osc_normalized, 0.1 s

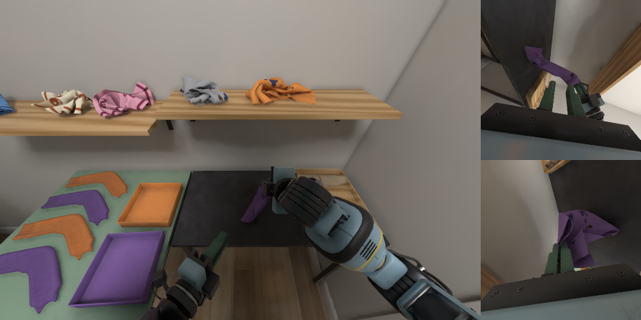R 499 -92 220, 76 13 -64, -65 3 -76, 3. L 344 47 169, 86 -47 -19, 21 -1 98, 22. Base. Head 0 42. Camera 174 0 607, 74 0 -67, 0 -100 0

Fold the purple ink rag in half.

[0.000, 0.000, 0.000, 0.000, 0.000, 0.000, 0.93, 0.000, 0.000, 0.000, 0.000, 0.000, 0.000, 0.60, 0.000, 0.000, 0.000, 0.000, 0.000]
